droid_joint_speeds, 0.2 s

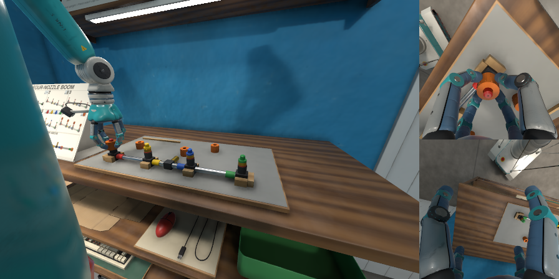R joints 123 34 -79 78 123 -98 -18, 418 -21 360, 0 0 -100, 0 100 0, 126, tips 0 -73 123, 72 0 123, 0 72 123, -72 0 123. L joints 0 135 -54 118 -49 32 95, 200 601 74, 0 1 -100, -42 91 1, 26, tips 0 20 123, 22 0 123, 0 -19 124, -18 0 123. Torso joints 420. Base. Head 47 19. Camera 141 68 234, 64 69 -33, 73 -68 0

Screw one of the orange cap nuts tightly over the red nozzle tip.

[0.00, 0.00, 0.00, 0.00, 0.00, 0.00, 0.00, 0.00, 0.000, 0.000, 0.000, 0.000, 0.000, 0.000, 0.000, 0.000, 0.000, 0.000, 0.000, 0.000, 0.39, -0.10, -0.24, 0.04, -0.32, 0.11, -1.51, 0.92, 0.000, -0.032, -0.019, -0.049, 0.000, -0.031, 0.000, 0.039, -0.030, 0.048, 0.000, -0.033, 0.000, 0.000, 0.000, 0.00, 0.00, 0.00]
